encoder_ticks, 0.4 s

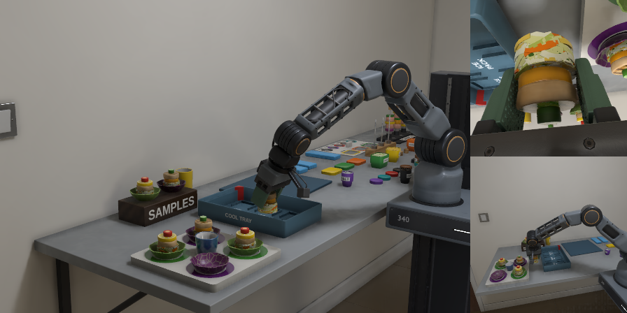R joints 21 42 77 -29 56 85, 571 -273 124, 0 -43 -90, 100 0 0, 49. Torso joints 511. Base. Camera 1871 625 609, -77 -59 -23, -61 79 1
2282,2522,2927,1714,2680,3016,49,511,0,0,2048

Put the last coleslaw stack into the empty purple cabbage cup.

2257,2558,2862,1723,2714,3022,47,511,0,0,2048
